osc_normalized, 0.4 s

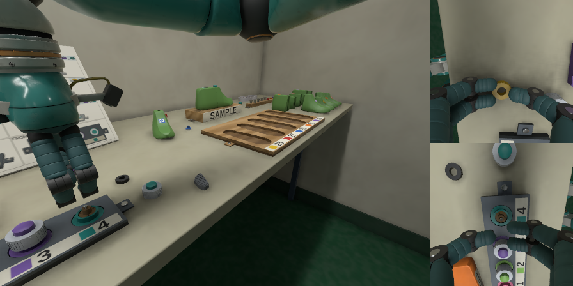R 435 -115 905, 0 -1 -100, -100 8 0, 13, tips 0 -16 130, 12 15 131, -12 14 131. L 408 178 853, 0 -1 -100, 100 -7 0, 14, tips 0 18 129, 12 -13 131, -12 -14 131. Base. Head -52 22. Camera 165 -73 1054, 58 -73 -37, -78 -62 0

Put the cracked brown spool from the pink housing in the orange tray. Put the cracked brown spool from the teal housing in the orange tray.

[0.000, 0.000, 0.000, 0.000, 0.000, 0.000, 0.79, 0.000, 0.000, 0.000, 0.000, 0.000, 0.000, 0.000, 0.000, 0.000, 0.000, 0.000, 0.000, 0.000, 0.000, 0.000, 0.63, 0.000, 0.019, 0.000, 0.000, -0.031, 0.001, 0.000, -0.031, 0.001, 0.000, 0.000, 0.000, 0.000, 0.000]
